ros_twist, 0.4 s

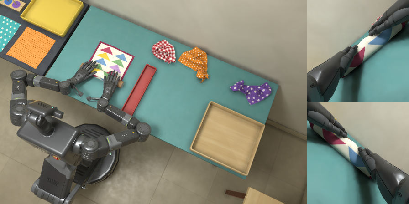R 496 -72 -9, 44 10 -89, 87 18 45, 29, tips 56 105 73, 27 143 97, 4 154 102, -17 145 98, -40 123 85. L 498 91 -9, 43 -10 -90, -88 19 -44, 28, tips 55 -105 73, 27 -143 97, 4 -153 102, -17 -145 97, -39 -123 85. Base. Camera 75 -577 1626, 26 11 -96, 42 -91 1

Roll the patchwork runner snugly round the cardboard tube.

right_twist: {linear: {x: 0.032, y: 0.002, z: 0.002}, angular: {x: 0.00, y: 0.00, z: 0.00}}
right_gripper: {position: 0.031}
right_thumb: {thumb_x: 0.000, thumb_y: -0.002, thumb_z: 0.005}
right_index: {index_x: 0.000, index_y: 0.000, index_z: 0.000}
right_middle: {middle_x: 0.000, middle_y: 0.000, middle_z: 0.000}
right_ring: {ring_x: 0.000, ring_y: 0.000, ring_z: 0.000}
right_little: {little_x: 0.000, little_y: 0.000, little_z: 0.000}
left_twist: {linear: {x: 0.034, y: 0.000, z: 0.001}, angular: {x: 0.00, y: 0.00, z: 0.00}}
left_gripper: {position: 0.030}
left_thumb: {thumb_x: 0.000, thumb_y: 0.002, thumb_z: 0.003}
left_index: {index_x: 0.000, index_y: 0.000, index_z: 0.000}
left_middle: {middle_x: 0.000, middle_y: 0.000, middle_z: 0.000}
left_ring: {ring_x: 0.000, ring_y: 0.000, ring_z: 0.000}
left_little: {little_x: 0.000, little_y: 0.000, little_z: 0.000}
cmd_vel: {linear: {x: 0.000, y: 0.000}, angular: {z: 0.000}}
